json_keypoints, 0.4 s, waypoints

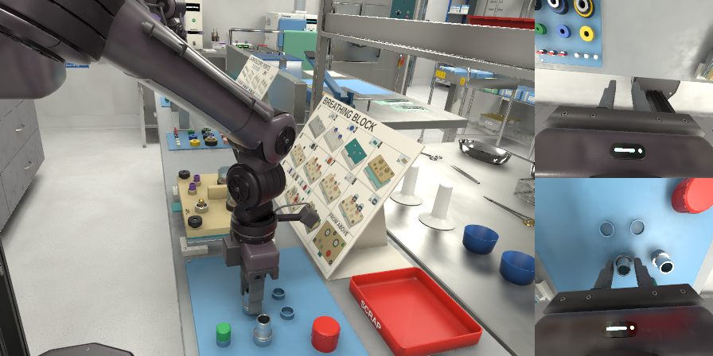R 435 -347 884, 0 0 -100, 4 -100 0, 36. L 368 388 1021, 0 0 -100, 0 -100 0, 27. Base. Camera 297 -837 1321, 27 87 -40, 96 -28 6
{"right": {"points": [434.8, -347.3, 1003.8, 434.1, -319.1, 883.9, 436.5, -374.7, 883.7]}, "left": {"points": [367.3, 387.6, 1141.2, 367.8, 364.3, 1021.2, 367.7, 411.1, 1021.3]}, "base": [0.0, 0.0, 0.000]}

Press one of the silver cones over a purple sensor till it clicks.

{"right": {"points": [434.8, -346.9, 1004.2, 434.9, -336.4, 884.2, 435.8, -356.4, 884.2]}, "left": {"points": [367.6, 387.8, 1141.1, 368.1, 364.4, 1021.1, 368.0, 411.2, 1021.1]}}
